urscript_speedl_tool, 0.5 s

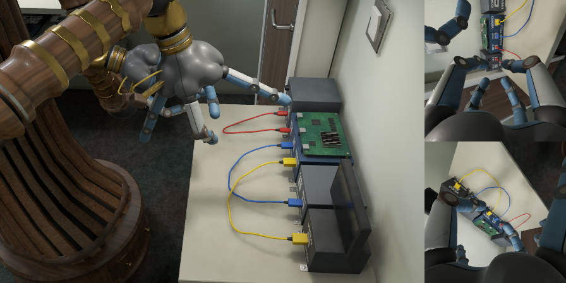R 5 482 547, 35 93 -7, 6 5 100, 60, tips 0 -40 171, 146 0 157, 0 40 171, -146 0 158. L -35 520 713, 91 42 -4, -33 64 -69, 47, tips 0 34 179, 33 0 179, 0 -33 179, -33 0 179. Camera 679, 0 69 72, 100 0 0

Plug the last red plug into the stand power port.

halt
